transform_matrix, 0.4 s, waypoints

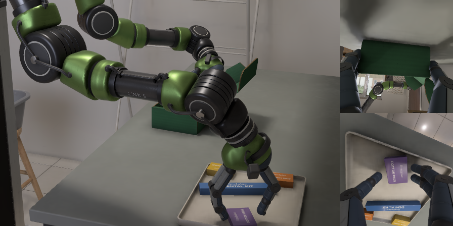R 653 -333 34, 0 0 -100, -94 -35 0, 57, tips 0 -37 145, 12 36 147, -12 36 146. L 457 288 40, -9 -83 -56, 99 -11 0, 126, tips 0 74 145, 12 -72 147, -12 -75 145. Base. Camera 721 -1247 558, -21 91 -35, 97 23 2
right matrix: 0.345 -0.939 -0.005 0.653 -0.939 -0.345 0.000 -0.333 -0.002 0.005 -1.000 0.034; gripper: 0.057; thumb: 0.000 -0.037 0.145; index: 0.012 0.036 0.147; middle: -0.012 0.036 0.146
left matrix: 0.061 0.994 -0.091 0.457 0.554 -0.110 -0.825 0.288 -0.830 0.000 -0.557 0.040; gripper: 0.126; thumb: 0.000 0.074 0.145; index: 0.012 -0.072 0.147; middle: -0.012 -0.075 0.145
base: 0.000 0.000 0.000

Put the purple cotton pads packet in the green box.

right matrix: 0.340 -0.941 0.000 0.652 -0.941 -0.340 0.003 -0.332 -0.003 -0.001 -1.000 0.020; thumb: 0.000 -0.038 0.145; middle: -0.012 0.037 0.146
left matrix: 0.062 0.994 -0.091 0.458 0.553 -0.110 -0.826 0.288 -0.831 0.001 -0.557 0.040; gripper: 0.116; thumb: 0.000 0.062 0.148; index: 0.012 -0.059 0.150; middle: -0.012 -0.069 0.147
